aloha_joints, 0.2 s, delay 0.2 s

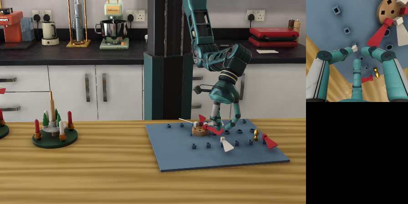R joints 7 27 83 -35 -89 -124, 547 -121 88, 0 0 -100, -35 93 0, 22, tips 0 -19 152, 17 10 152, -17 10 152. Torso joints 773. Base. Camera 1501 -802 600, -86 38 -35, 40 92 1
[0.123, 0.477, 1.453, -0.604, -1.560, -2.166, 0.15, 0.000, -0.019, 0.152, 0.017, 0.010, 0.152, -0.017, 0.010, 0.152, 0.773, 0.000, 0.000, 0.000]

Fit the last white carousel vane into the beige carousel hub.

[0.111, 0.526, 1.341, -0.641, -1.562, -2.045, 0.15, 0.000, -0.019, 0.152, 0.017, 0.009, 0.152, -0.016, 0.009, 0.152, 0.773, 0.000, 0.000, 0.000]
